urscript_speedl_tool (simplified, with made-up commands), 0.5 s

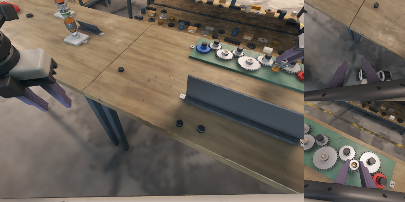R 568 404 515, 7 87 49, 99 0 -14, 31. L -254 319 222, -4 98 17, 98 0 19, 48. Base. Camera 1301, 0 81 59, 100 0 0

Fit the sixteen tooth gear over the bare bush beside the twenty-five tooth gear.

right: speedl(in_tool([-0.025, 0.000, 0.045, -0.01, 0.00, 0.01]), a=5)
right: rq_move(213)
left: speedl(in_tool([0.000, 0.000, 0.000, 0.00, 0.00, 0.00]), a=5)
left: rq_move(159)
set_base([0.000, 0.000, 0.000])
